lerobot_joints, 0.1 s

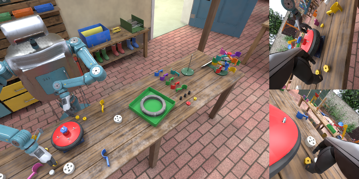R joints 74 42 -79 84 53 -49 30, 621 -210 52, -1 -1 -100, 94 33 -1, 26, tips 15 18 125, 15 75 125, 6 44 74. L joints 85 10 -109 126 27 -101 85, 378 16 70, 16 30 -94, -89 46 0, 26, tips 15 -18 124, 15 -75 125, 6 -43 74. Torso joints 243. Base. Camera 1161 55 946, -59 37 -72, 57 82 -4
{"right_j1.pos": 74.2, "right_j2.pos": 41.8, "right_j3.pos": -78.6, "right_j4.pos": 84.2, "right_j5.pos": 53.4, "right_j6.pos": -48.6, "right_j7.pos": 30.3, "right_grip.pos": 27, "right_thumb_x.pos": 14.9, "right_thumb_y.pos": 18.2, "right_thumb_z.pos": 124.5, "right_index_x.pos": 15.2, "right_index_y.pos": 75.1, "right_index_z.pos": 125.4, "right_middle_x.pos": 6.2, "right_middle_y.pos": 43.7, "right_middle_z.pos": 74.2, "left_j1.pos": 85.0, "left_j2.pos": 10.2, "left_j3.pos": -109.3, "left_j4.pos": 125.5, "left_j5.pos": 27.5, "left_j6.pos": -101.0, "left_j7.pos": 84.9, "left_grip.pos": 28, "left_thumb_x.pos": 14.8, "left_thumb_y.pos": -17.9, "left_thumb_z.pos": 124.3, "left_index_x.pos": 15.0, "left_index_y.pos": -75.2, "left_index_z.pos": 125.1, "left_middle_x.pos": 6.2, "left_middle_y.pos": -43.4, "left_middle_z.pos": 74.0, "t1.pos": 242.5, "forward.pos": 0.0, "left.pos": 0.0, "turn_left.pos": 0.0}

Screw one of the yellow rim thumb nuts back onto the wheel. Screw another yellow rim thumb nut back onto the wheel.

{"right_j1.pos": 74.3, "right_j2.pos": 41.8, "right_j3.pos": -78.6, "right_j4.pos": 84.3, "right_j5.pos": 53.4, "right_j6.pos": -48.7, "right_j7.pos": 30.3, "right_grip.pos": 27, "right_thumb_x.pos": 14.7, "right_thumb_y.pos": 18.3, "right_thumb_z.pos": 124.3, "right_index_x.pos": 15.1, "right_index_y.pos": 75.3, "right_index_z.pos": 125.1, "right_middle_x.pos": 6.2, "right_middle_y.pos": 43.8, "right_middle_z.pos": 74.2, "left_j1.pos": 83.6, "left_j2.pos": 9.8, "left_j3.pos": -110.7, "left_j4.pos": 123.5, "left_j5.pos": 26.1, "left_j6.pos": -100.3, "left_j7.pos": 85.0, "left_grip.pos": 27, "left_thumb_x.pos": 14.8, "left_thumb_y.pos": -18.0, "left_thumb_z.pos": 124.0, "left_index_x.pos": 14.6, "left_index_y.pos": -75.4, "left_index_z.pos": 125.0, "left_middle_x.pos": 6.2, "left_middle_y.pos": -43.4, "left_middle_z.pos": 74.3, "t1.pos": 242.4, "forward.pos": -0.1, "left.pos": -0.1, "turn_left.pos": 0.0}
